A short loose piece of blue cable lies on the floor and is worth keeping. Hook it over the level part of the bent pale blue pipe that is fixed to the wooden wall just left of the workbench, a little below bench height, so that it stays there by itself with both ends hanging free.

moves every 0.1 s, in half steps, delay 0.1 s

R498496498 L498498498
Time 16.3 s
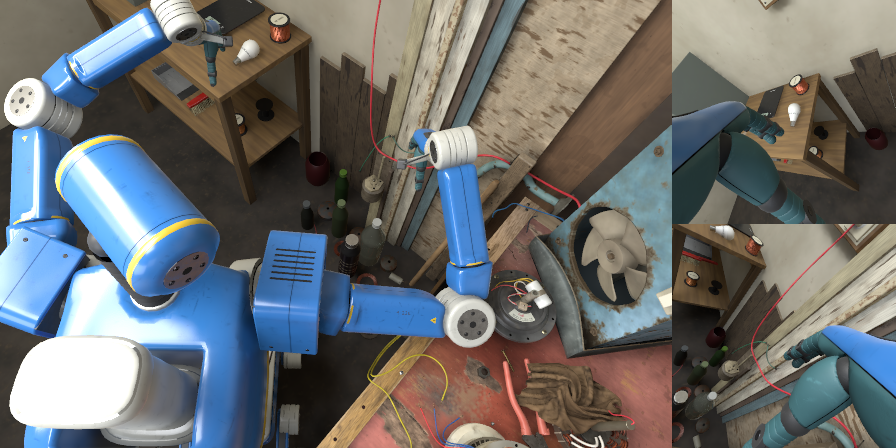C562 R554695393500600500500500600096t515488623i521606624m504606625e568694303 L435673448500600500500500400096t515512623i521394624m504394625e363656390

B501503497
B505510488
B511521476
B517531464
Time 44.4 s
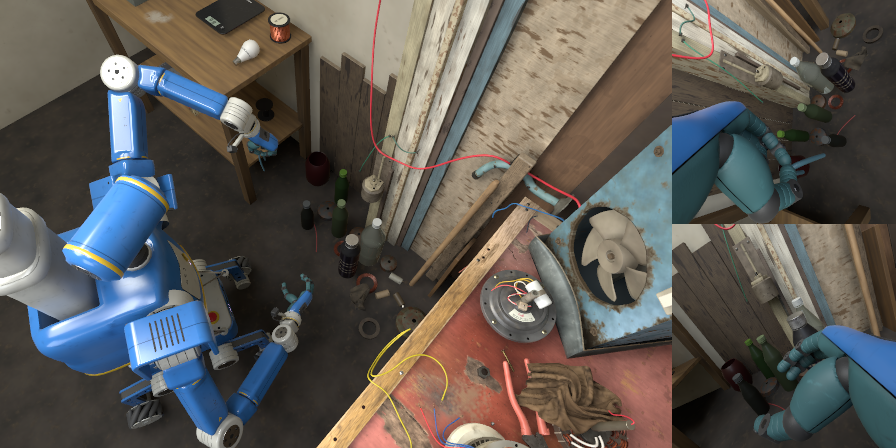C562 R475853376460535585591500542057t515511624i521583625m504583625e431820256 L447770460467593519406469489000t517466607i519450608m507455563e360709471

R500498492 L473436554508470510500
L486462530505482507500
hold
hold
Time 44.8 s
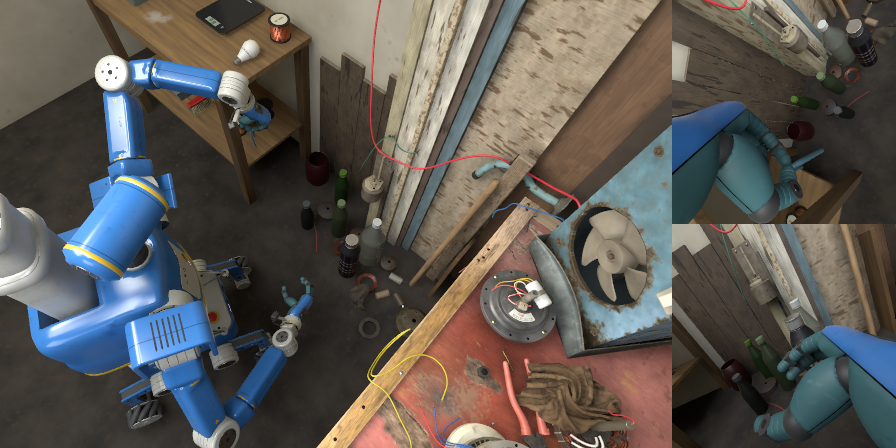C562 R475853374460534585591500542057t515511624i521583625m504583625e430819254 L441757471457589514412463469000t517466607i519450608m507455563e358708471

L500498500
hold
hold
hold
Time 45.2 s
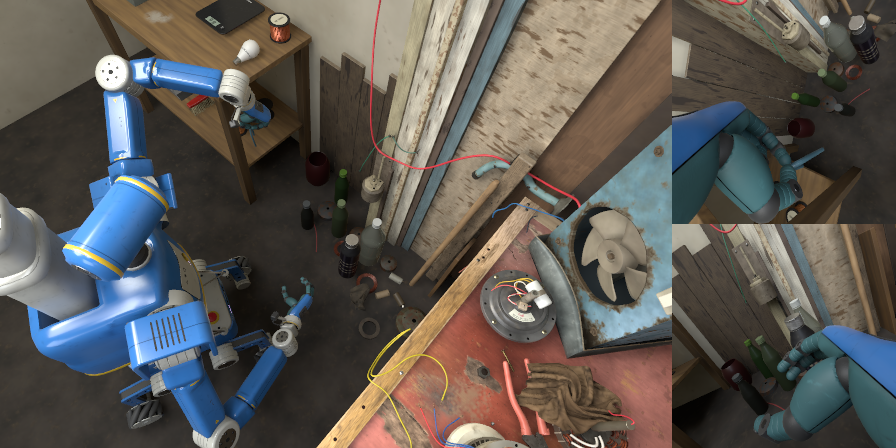C562 R475853374460534585591500542057t515511624i521583625m504583625e429819254 L441757471456589514413462468000t517466607i519450608m507455563e359707470

hold
hold
hold
hold
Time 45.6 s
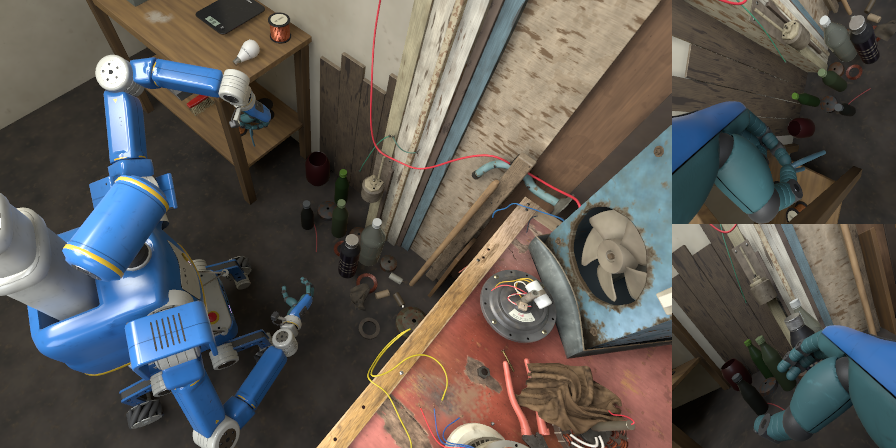C562 R475853374460534585591500542057t515511624i521583625m504583625e430819254 L441757471456589514413462468000t517466607i519450608m507455563e359707470

hold
hold
hold
hold
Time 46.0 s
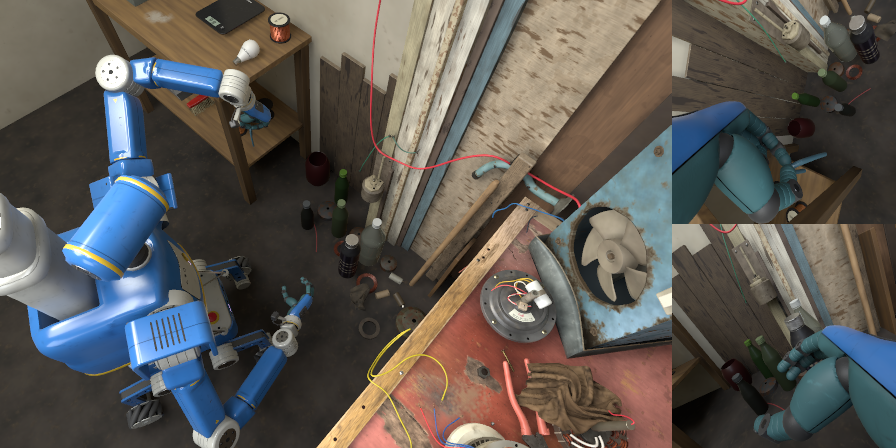C562 R475853374460534585591500542057t515511624i521583625m504583625e430819254 L441757471456589514413462468000t517466607i519450608m507455563e359707470

hold
hold
hold
hold
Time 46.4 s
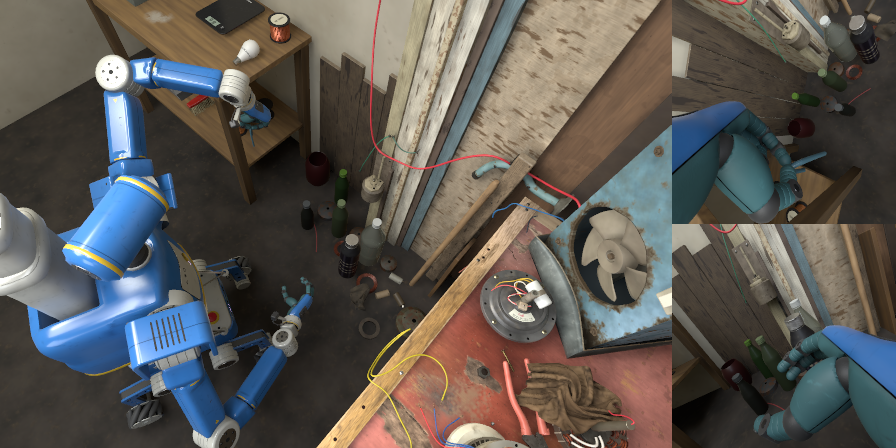C562 R475853374460534585591500542057t515511624i521583625m504583625e430819254 L441757471456589514413462468000t517466607i519450608m507455563e359707470

hold
hold
hold
R500492498 L498492500
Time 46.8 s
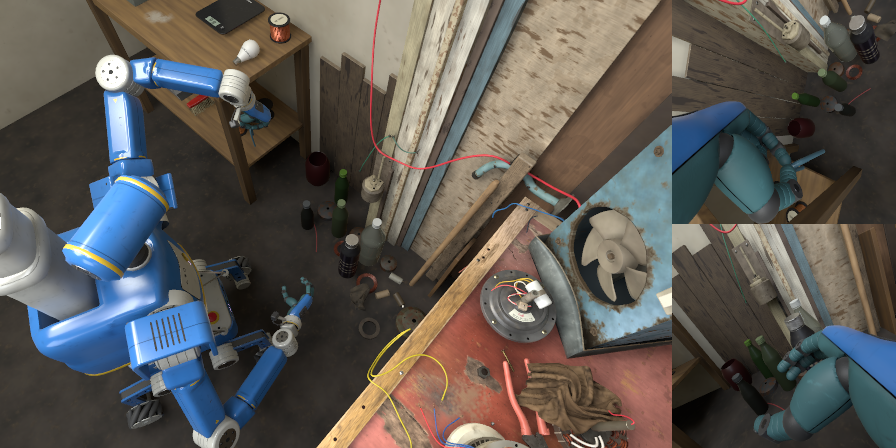C562 R475853374460534585591500542057t515511624i521583625m504583625e430819254 L441757471456589514413462468000t517466607i519450608m507455563e359707470

R500486498e498490502 L498486500e500488500
R500476500e495480503 L498476500e500476500
R498468500e495470503 L498466498e500466500
R498460500e498462502 L498458498e500460500
